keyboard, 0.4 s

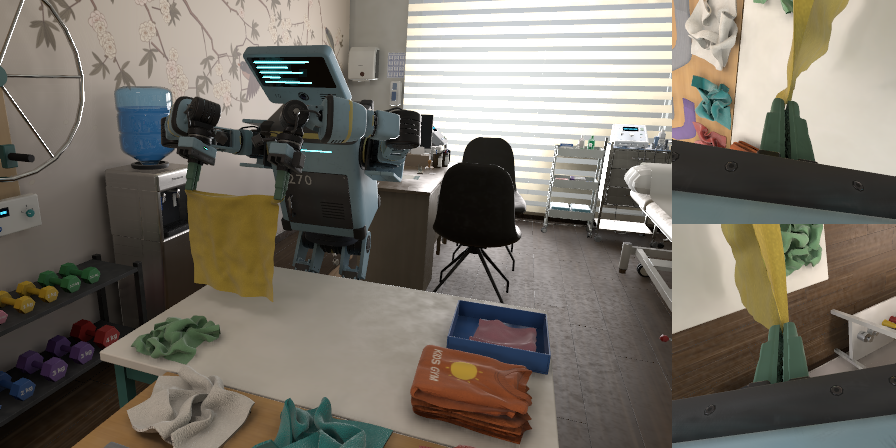R -386 277 1280, -13 91 -39, -33 -41 -85, 2. L -137 278 1186, -15 91 -38, 32 41 85, 2. Base. Camera 1420, 0 28 96, 100 -2 0

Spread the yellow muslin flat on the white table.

R> a6 r2 s15 k1 j1 z3 L> a5 r1 s16 k1 x2
